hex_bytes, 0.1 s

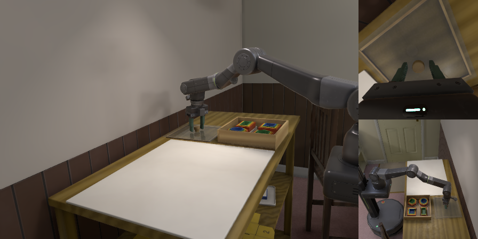R 67 394 1404, -5 100 8, 83 0 56, 58. Base. Camera 1243, -1 24 97, 100 6 0

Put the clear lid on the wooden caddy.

80180280680080080079B800800800
